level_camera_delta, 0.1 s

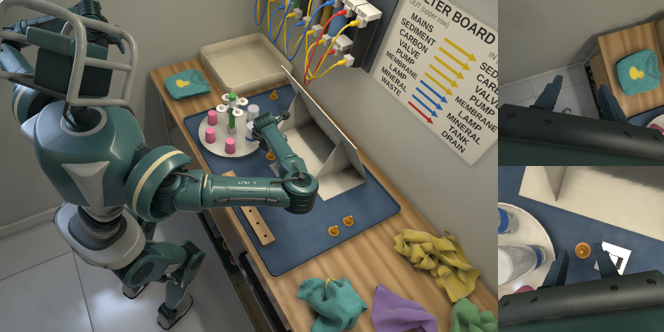R 140 959 810, 22 91 35, 85 -1 -52, 42. L -449 786 1095, 1 91 42, 100 0 -2, 59. Base. Camera 1877, 5 80 60, 100 -6 0

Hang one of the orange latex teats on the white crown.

R500505500 L500500500500500500501 B500500500
